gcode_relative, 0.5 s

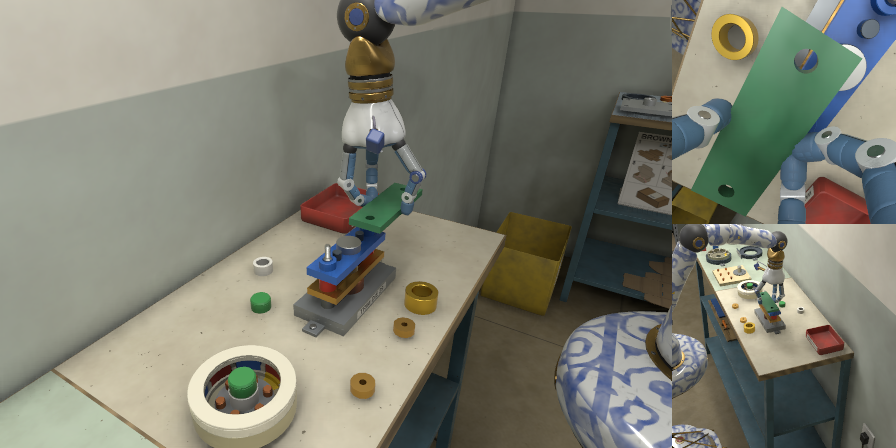R 518 53 140, -11 0 -99, 99 -1 -11, 31, tips 0 -46 146, 6 11 140, -6 11 140. Base. Camera 252 610 431, 46 -75 -47, -86 -52 0

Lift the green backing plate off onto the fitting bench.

G91 G1 X-47.2 Y-90.9 Z-22.9 A0.0 B0.0 C0.0 S15.8
